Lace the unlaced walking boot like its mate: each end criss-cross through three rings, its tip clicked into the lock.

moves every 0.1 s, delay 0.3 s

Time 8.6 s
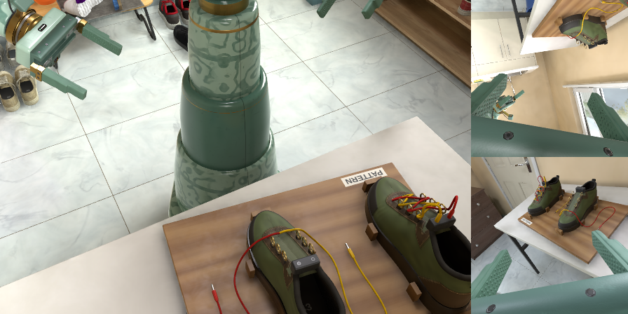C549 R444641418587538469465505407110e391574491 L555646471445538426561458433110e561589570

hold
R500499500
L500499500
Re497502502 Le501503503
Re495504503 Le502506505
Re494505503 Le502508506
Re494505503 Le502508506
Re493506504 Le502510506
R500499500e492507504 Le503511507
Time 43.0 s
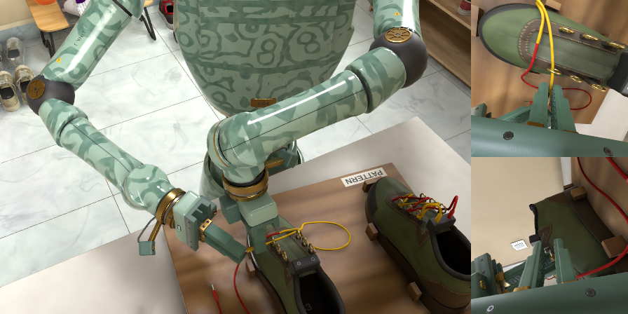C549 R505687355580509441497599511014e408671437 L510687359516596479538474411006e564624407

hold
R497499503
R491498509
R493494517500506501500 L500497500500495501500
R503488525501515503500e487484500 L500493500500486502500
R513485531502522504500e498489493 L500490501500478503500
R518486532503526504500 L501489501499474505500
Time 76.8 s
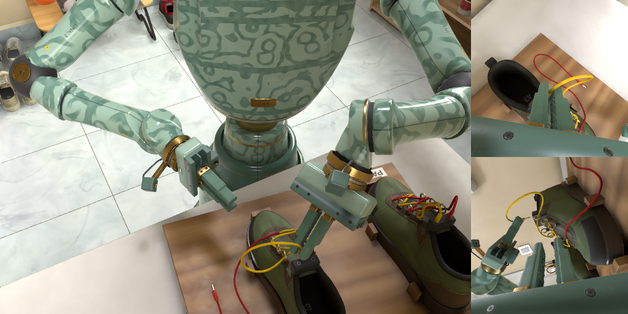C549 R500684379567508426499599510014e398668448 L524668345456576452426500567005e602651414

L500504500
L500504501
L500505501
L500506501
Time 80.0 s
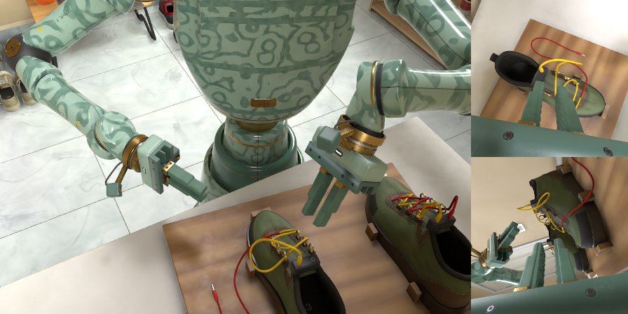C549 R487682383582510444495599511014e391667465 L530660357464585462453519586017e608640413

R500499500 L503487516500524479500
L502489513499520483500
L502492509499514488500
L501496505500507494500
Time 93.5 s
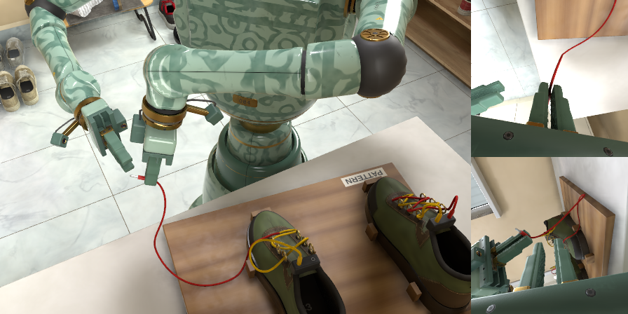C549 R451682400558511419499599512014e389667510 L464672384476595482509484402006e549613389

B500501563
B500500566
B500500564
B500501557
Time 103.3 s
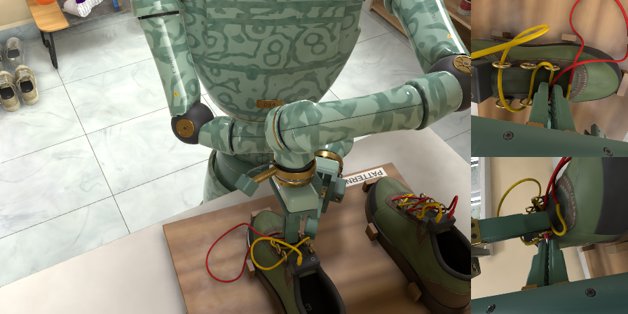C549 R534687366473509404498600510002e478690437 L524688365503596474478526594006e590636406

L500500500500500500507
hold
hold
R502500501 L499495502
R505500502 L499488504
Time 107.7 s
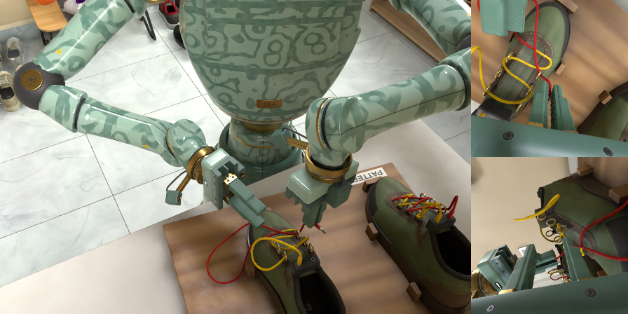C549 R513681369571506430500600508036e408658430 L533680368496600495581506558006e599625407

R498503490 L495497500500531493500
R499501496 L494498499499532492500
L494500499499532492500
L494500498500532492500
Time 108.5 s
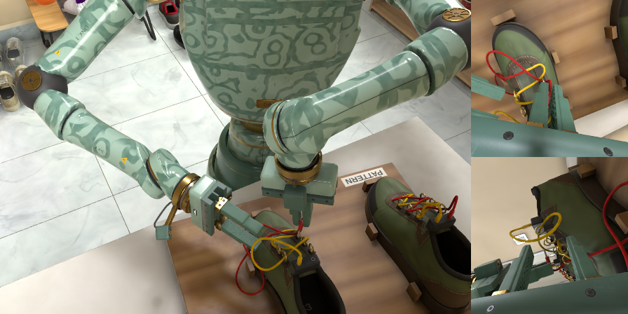C549 R512683361581507442498600509046e408662432 L528679367515599494593484467006e584615406

L497505497500512497500
hold
hold
hold
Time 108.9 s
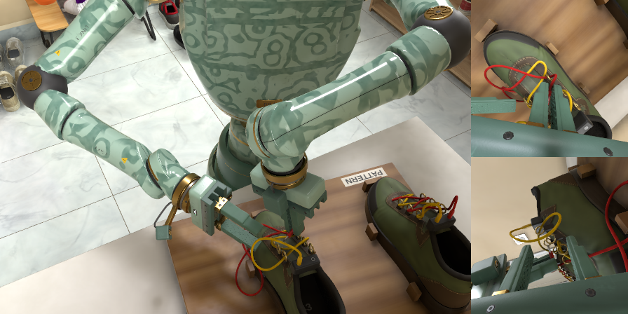C549 R512683361581507442498600509046e408662432 L526682365519597489575478438006e578614406

hold
hold
L501499501
hold
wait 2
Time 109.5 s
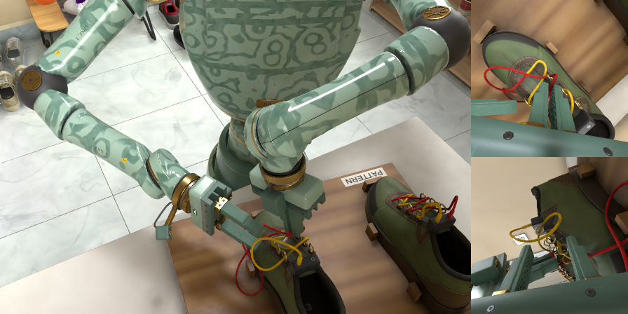C549 R512683361581507442498600509046e408662432 L526682365520597488574478437006e577614406

L498502498500501501500
L497505496
L496504495
L495502495499502500500
L497500495499507500500
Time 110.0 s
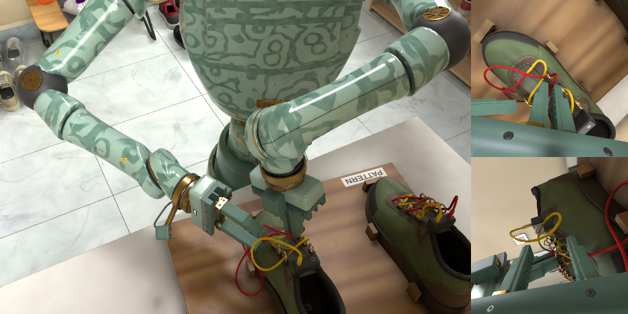C549 R512683361581507442498600509046e408662432 L525683364519598488574478436006e577614406

L500500495499513499500
L502499496499516499500
L501499496498518500500
L501499496499517500500
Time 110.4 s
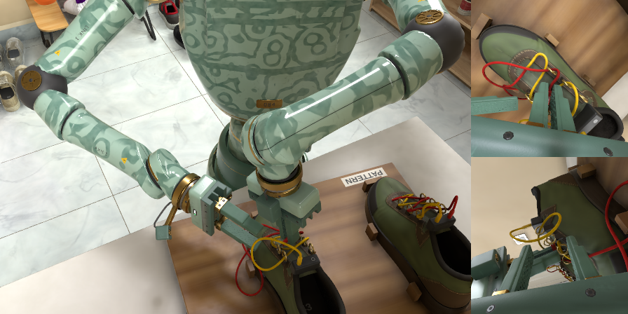C549 R512683361581507442498600509046e408662432 L524684362518597487571478433006e575616406

L502500497499514499500
L501500499499508499500
hold
hold
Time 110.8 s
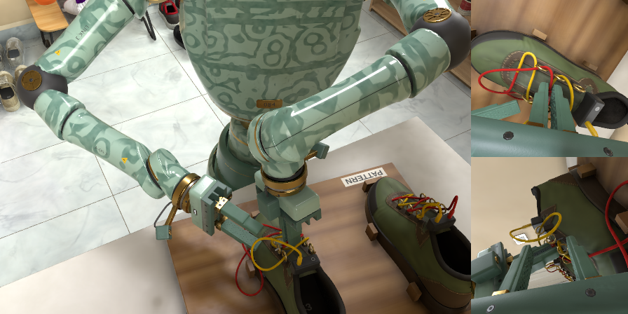C549 R512683361581507442498600509046e408662432 L524684360515597480549476416006e578615406

hold
L499499500
L497499499
L495499499500501500500
L495500498500502500500
L496500497500503500500
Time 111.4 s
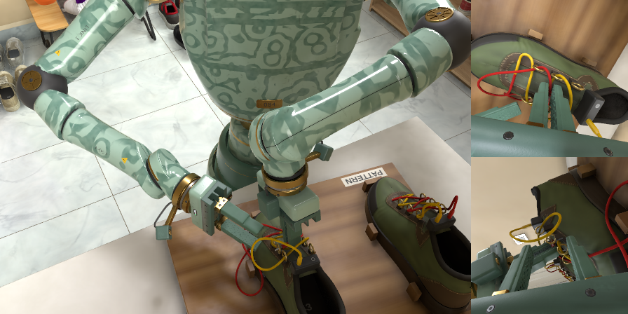C549 R512683361581507442498600509046e408662432 L525684360515597479545475415006e578615406

L496499497500505500500
L496499498500505500500
hold
hold
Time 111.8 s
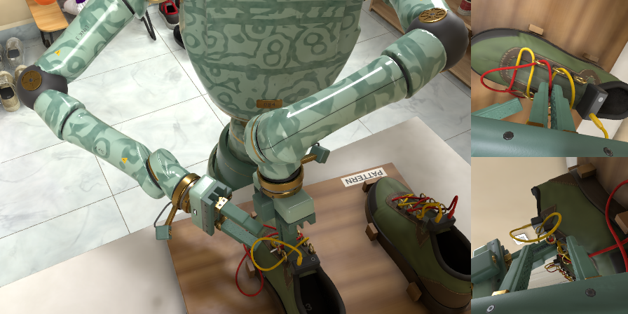C549 R512683361581507442498600509046e408662432 L522684358514597479543475413006e576615406

hold
R502500495501500501468
R504501490
R506501487501500501500
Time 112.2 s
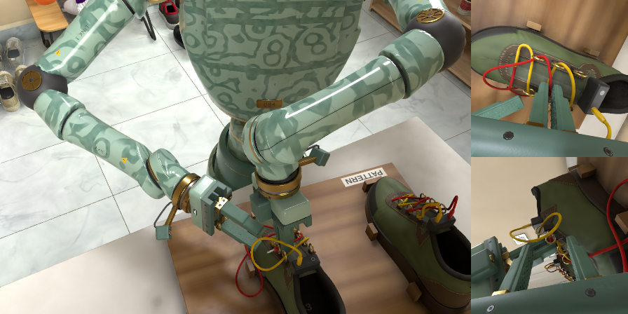C549 R512683361581507442498600509046e408662432 L521684358513597478539475411006e575615406

R506502487501500501500
R507501489501500501500
R507501493
R504500496
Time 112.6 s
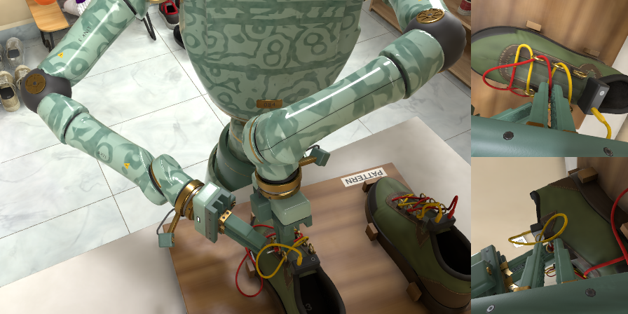C549 R513683356581509442497599511014e411662429 L521684358513597478539475411006e575615406

hold
hold
R500500501500500500493
R501500501500500500493
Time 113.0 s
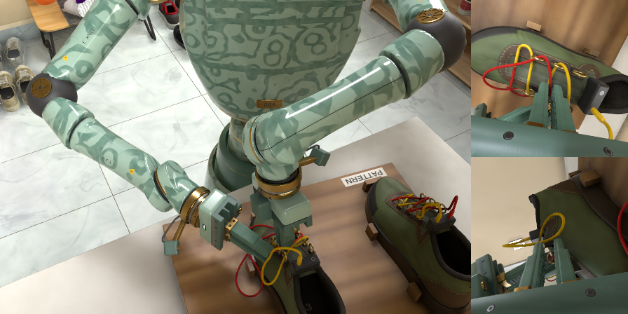C549 R516684353581510442496599512014e414662427 L522684358513597478539475411006e575615406

hold
R500499501500500500495
hold
hold
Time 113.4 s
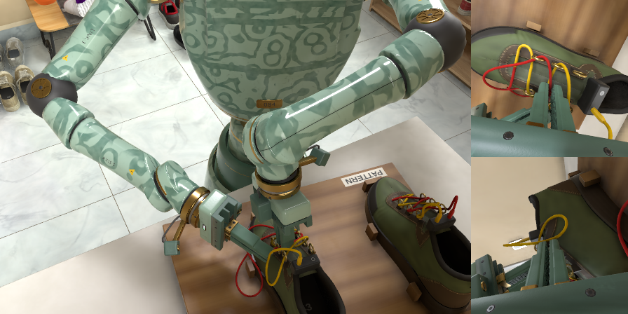C549 R516684353581510442496599512004e414662427 L522684358513597479539475411006e575615406

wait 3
L500500501500500500510
L500500501500500500507
hold
L500499500
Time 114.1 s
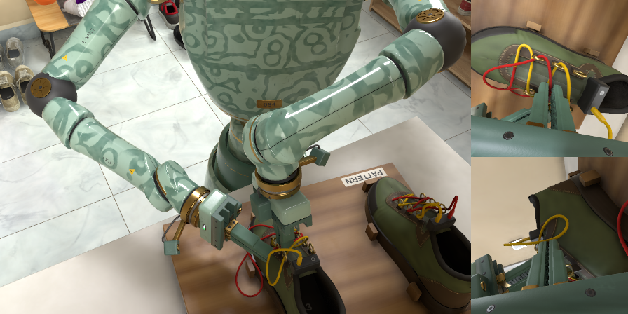C549 R516684353581510442496599512002e414662427 L521684358513597479539475411006e575615406

R498500499 L499494501
R495500498 L498486504
R493499497 L493483505
R492499497 L484485504
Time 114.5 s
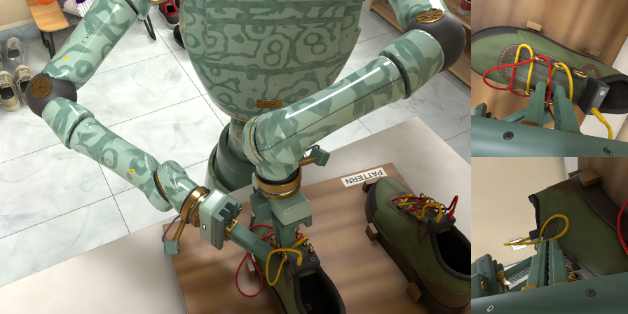C549 R516684354581510442496599512002e414662427 L521684358513597479539475411013e575615406

R490499496 L478492499500500500504
R487500495 L477499493500500499500
R487500494 L484506489500500498500
R487499494 L496511489
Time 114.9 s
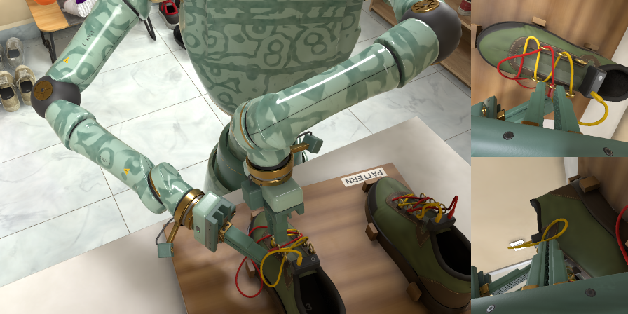C549 R513684352581510442496599512002e414666430 L517677359513597479539475411013e573612407

R490500496 L503512491
R496500499 L503512494
L501508498
hold
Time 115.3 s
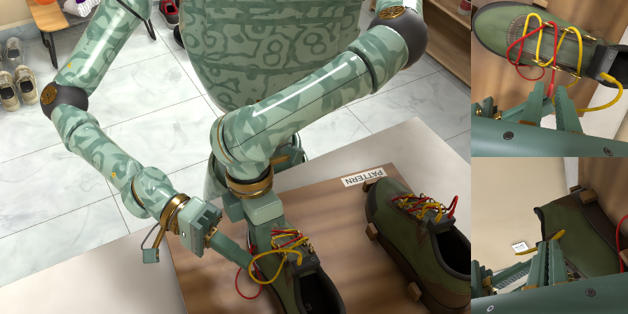C549 R507684349581510442496599512002e415674436 L512680355515597479539475411017e562615408

L501500500
hold
hold
L500500501500500500483
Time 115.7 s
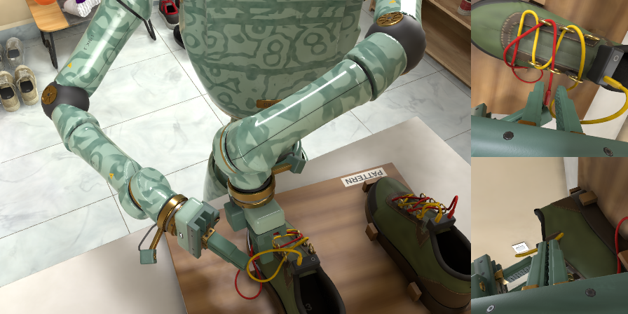C549 R506684349581510442496599512002e415675436 L512683354515597479539474411017e562618408

hold
hold
hold
hold
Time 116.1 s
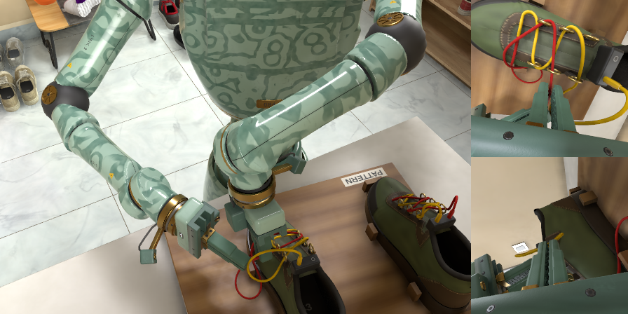C549 R507684349581510442496599512002e415675436 L512683354515597479539474411006e562618408

hold
R500499500500500500512
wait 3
R499500501 L498499500
R496500500 L496499500
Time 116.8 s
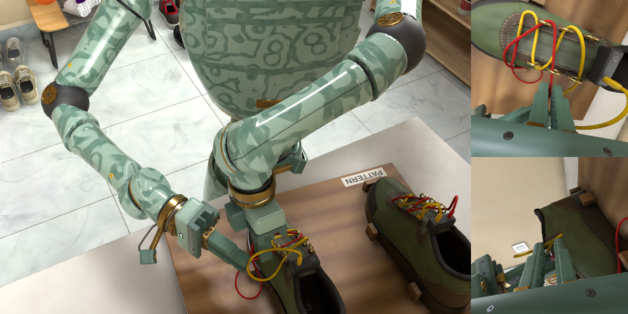C549 R506684349581510442496599512014e415675436 L512684354515597479539475411006e562618408

R491499499 L492499499
R486499499 L488499498
R482499502 L486500497
R479498506 L485500497
R480497510 L486498497
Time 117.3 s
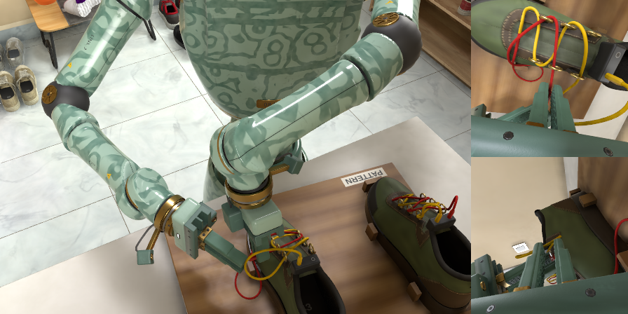C549 R505684349581510442496599512014e415675437 L510683353515597479539475411006e560619408

R484497512 L487496497
R493498513499501501500 L489492498498500503500
R502499513499505501500 L490485500495501508500
R513496513499506499500 L493482501494501511500
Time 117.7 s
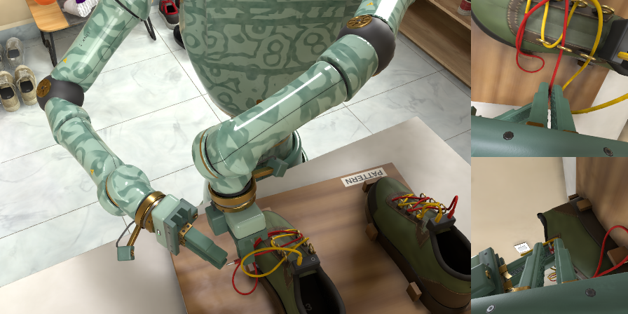C549 R496684351581510442496599512014e410675443 L504683352515597479539475411006e550621411

R513495513499506499500e485461481 L494484502496501510500
R508498512499506500500e488461481 L494487502497501508500
R504501511500507501500e494475487 L494488502497501506500e515497496
R507500512500507501500e499487491 L494488502497501506500
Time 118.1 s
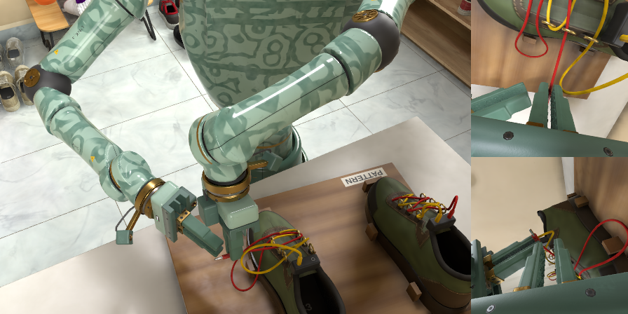C549 R496683357578509438497599511014e404669444 L500678352506596473540473413006e555618410

R509499512499507501500e502494493 L495488502497501506500
R518497521498513500500 L490482504497501506500
R528497533498520500500 L484474507496502506500
R537498536499524501500 L480470510495503506500
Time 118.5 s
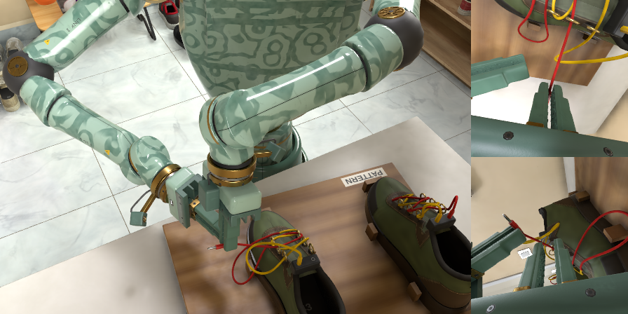C549 R499682362571509430497599511014e401658437 L497673352495595469542474413006e561616408

R542498531499524502500 L480469510495503506500
R546499522499524502500 L480469510495503506500
R546499512499524502500e591553505 L480470509495503505500
R540497499500526502500 L479470510495504505500
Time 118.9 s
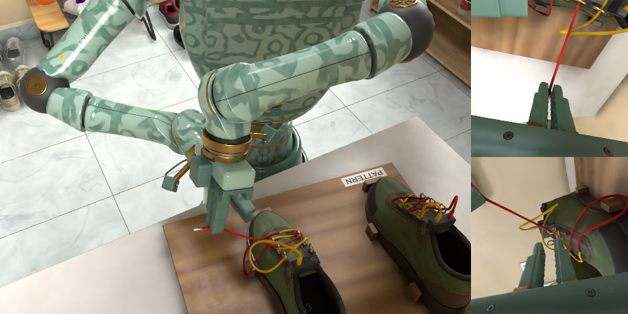C549 R508681371554508416499600509014e412667433 L492665354487593465542473413006e563611408

R532496486500529502500 L479470510495503505500
R526497478500531502500 L479469510495503506500
R521497475501530502500 L479469510495503506500
R513499478501521501500 L479469510494503506500
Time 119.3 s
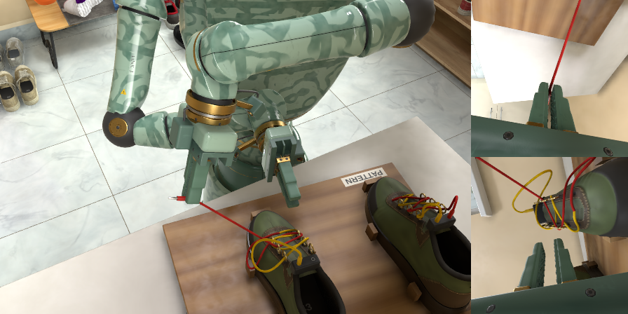C549 R529681378517509402497600508014e448689433 L483650359477588458540469414006e562605410

R505502482500510500500 L479470510494503505500
R499503489500503500500 L479471509495503505500
L480471509496503505500
R500500499 L486478507497502504500
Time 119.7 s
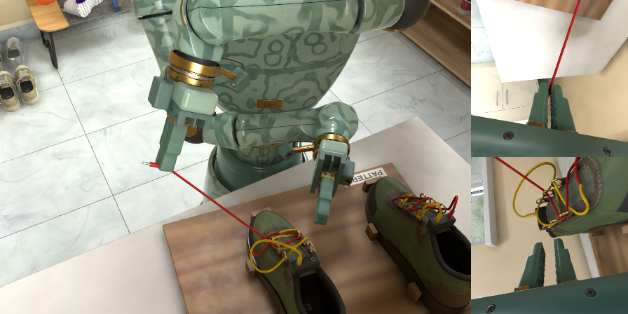C549 R538680368476509403497599510014e482689437 L474637364468582453539466414006e559600413

L492486505498501503500
L499497502501497503500
L506507499504491504500
L514516496509484506500
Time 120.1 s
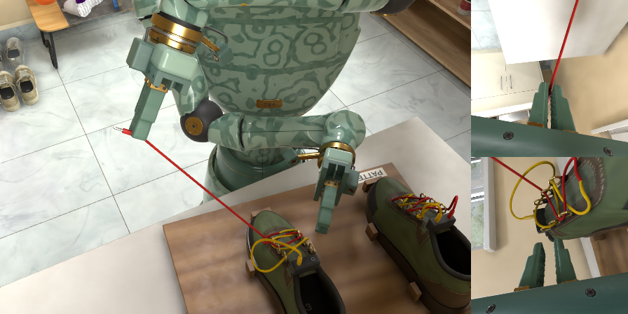C549 R538680365474509404498599510014e484688437 L466626367462578450538464415006e556596416

L521523494514478507500
L524527493516475508500
L523527494516474509500
L523526494516474509500
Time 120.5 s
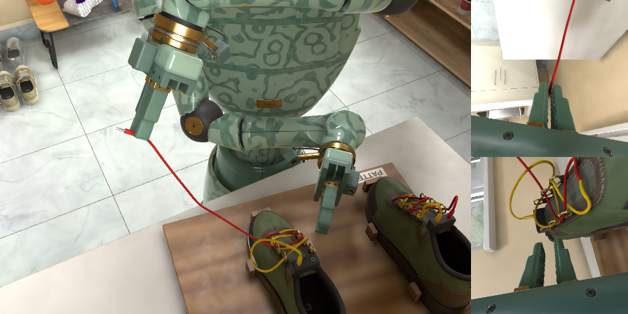C549 R538680365474509404498599510014e484688437 L468628367463578449551472419006e557597415

L524527495516474509500
L524527495516474509500
L523526494516474509500e512522491
L522526495517474509500e512523492
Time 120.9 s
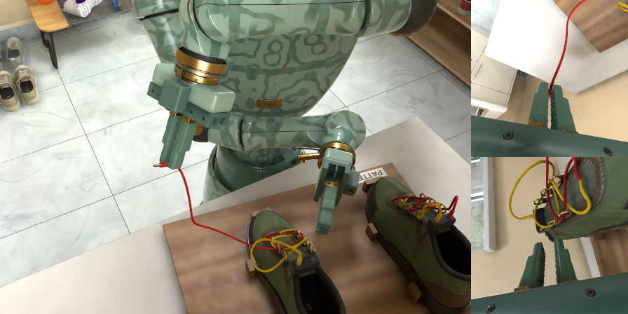C549 R538680365474509404498599510014e484688437 L477638364469584455578495437006e563603411

L522527495516474509500
R500499501 L522525495516473509500
L523524496516473509500
L523521497515473508500
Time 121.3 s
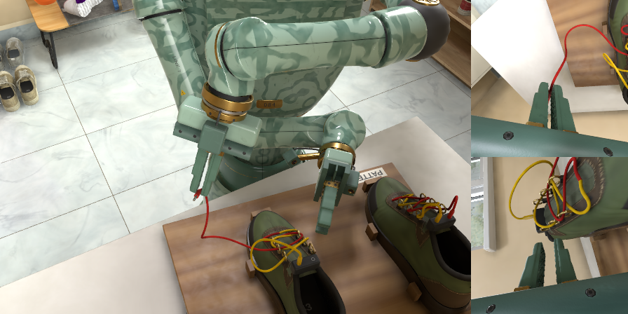C549 R538681365474509404498599510014e484688436 L488651361473591467596521479006e569612407

L523519499513473506500
L523516500510472504500
L524515501508470503500
L524513503507469502500
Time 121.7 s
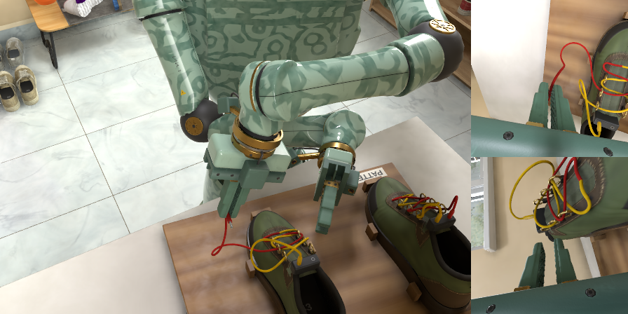C549 R538680365474509404498599510014e484688437 L498662359472593478591533525006e577620405

L525512504508468501500
L523509502508469503500
L520507500507471506500
L516506498505473511500
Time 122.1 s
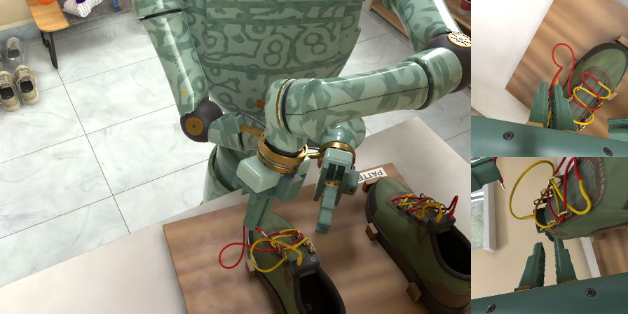C549 R538680365474509404498599510014e484688437 L508669359476595479569532565006e585625405

L511503494503474516500
L509501493503475520500
L508500492502476521500
L507500492501479517500
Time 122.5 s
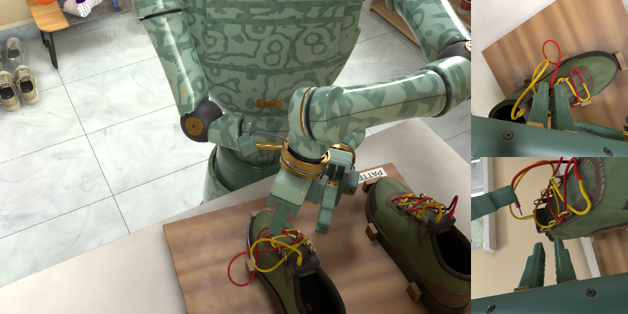C549 R538680365474509404498599510014e484688437 L517672358476595478530528591006e593630406

L506500494501484513500
L503500497501491508500
hold
hold
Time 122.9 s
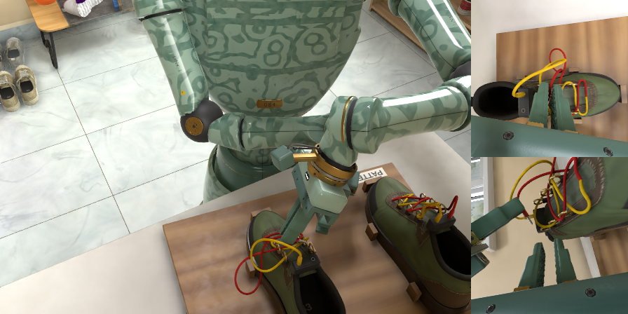C549 R538680365474509404498599510014e483688437 L521672355459586470489527596006e603642409

hold
hold
hold
L499499500
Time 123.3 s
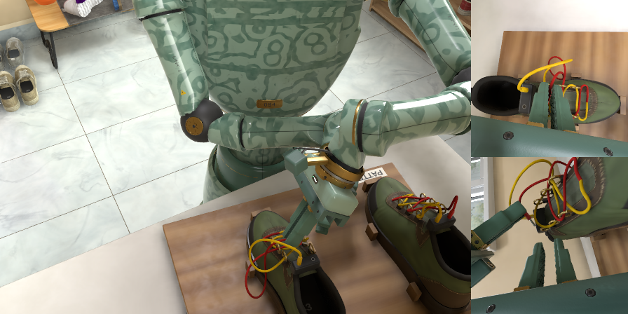C549 R538680365474509404498599510014e484688437 L522673354456584468479525594006e605645411

hold
hold
hold
hold
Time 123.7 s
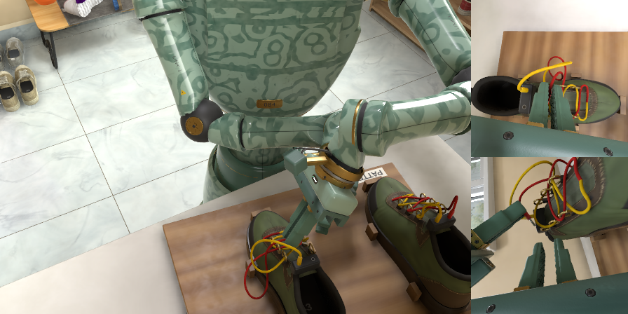C549 R538680365474509404498599510014e484688437 L522673354456584468479525595006e604645411

hold
hold
hold
hold
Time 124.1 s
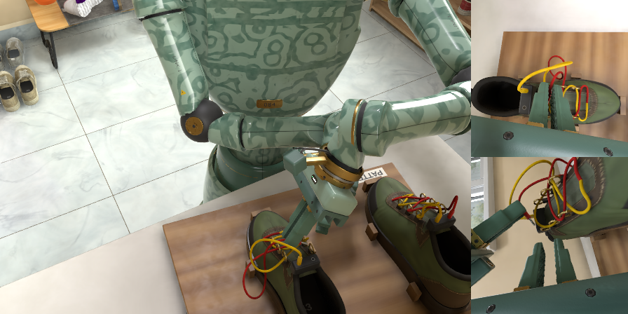C549 R538680365474509404498599510014e484688437 L521673354456584468479525595006e604645411

L500504502500499500500
L501507502
L503508502500500499500
L504508502
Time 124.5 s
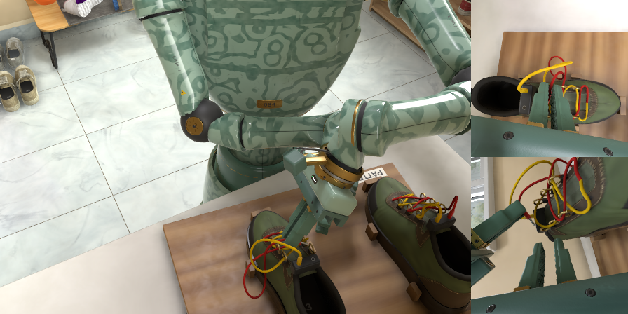C549 R538680365474509404498599510014e484688437 L521673354456584468479525594006e604645411

L505507501500499498500
L505505500501499495500
L504504500503498489500
L501505500504497483500
